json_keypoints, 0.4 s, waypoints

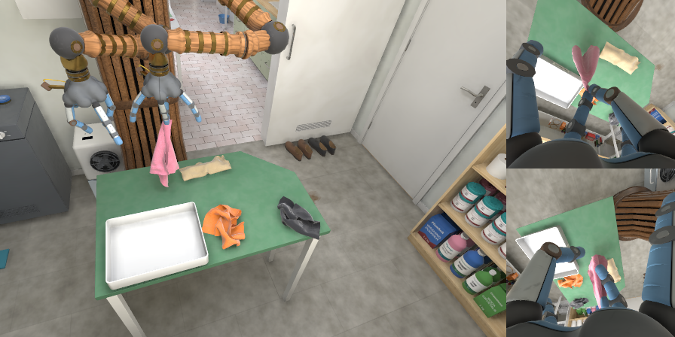R 454 -164 1215, 0 0 -100, -48 88 0, 36, tips 0 -28 179, 142 0 161, 0 28 179, -146 0 157. L 478 68 1224, 0 0 -100, -98 21 0, 0, tips 0 8 181, 115 0 177, -1 -6 182, -115 0 177. Base. Camera 1378 15 1860, -64 30 -70, 34 94 9
{"right": {"points": [454.5, -164.0, 1334.7, 467.8, -188.5, 1214.7, 441.1, -139.2, 1214.7], "thumb": [0.0, -27.9, 178.6], "index": [142.1, -0.3, 161.0], "middle": [-0.4, 27.7, 179.0], "ring": [-146.2, 0.1, 157.5]}, "left": {"points": [477.7, 68.5, 1344.0, 467.8, 70.1, 1224.0, 487.3, 65.9, 1224.0], "thumb": [0.0, 8.1, 180.9], "index": [115.2, 0.2, 176.7], "middle": [-0.9, -5.9, 181.9], "ring": [-115.5, 0.1, 177.0]}, "base": [0.0, 0.0, 0.000]}

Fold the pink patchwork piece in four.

{"right": {"points": [455.1, -165.0, 1334.8, 468.2, -190.0, 1214.8, 441.7, -140.2, 1214.8], "thumb": [0.0, -28.3, 178.6], "index": [145.6, -0.3, 157.5], "middle": [-0.4, 27.9, 178.7], "ring": [-145.9, 0.1, 157.6]}, "left": {"points": [478.2, 70.3, 1344.1, 468.7, 72.4, 1224.1, 488.3, 68.8, 1224.1], "thumb": [0.0, -12.8, 168.4], "index": [115.3, 0.2, 176.7], "middle": [-0.1, 23.2, 164.7], "ring": [-115.9, 0.1, 177.2]}}
